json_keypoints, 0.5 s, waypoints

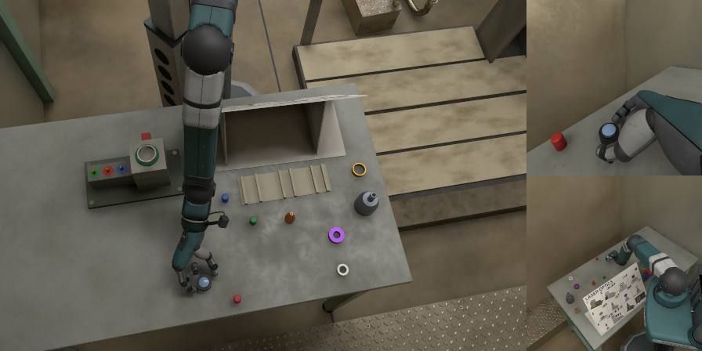R 471 -553 25, 70 -12 -71, -17 -99 0, 31, tips 15 14 124, 15 77 125, 6 43 74. Base. Camera 647 -678 1296, -18 32 -93, 75 65 8
{"arm": {"points": [386.9, -538.4, 110.2, 474.9, -527.5, 25.5, 466.4, -577.7, 25.4], "thumb": [15.0, 14.3, 124.3], "index": [15.3, 77.0, 124.9], "middle": [6.3, 43.2, 73.5]}, "base": [0.0, 0.0, 0.000]}

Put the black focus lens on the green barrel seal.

{"arm": {"points": [387.6, -539.6, 108.8, 475.2, -530.6, 24.1, 467.5, -576.3, 24.0], "thumb": [14.9, 17.2, 124.5], "index": [15.3, 71.7, 126.0], "middle": [6.3, 43.2, 74.5]}, "base": [-0.1, 0.0, 0.000]}
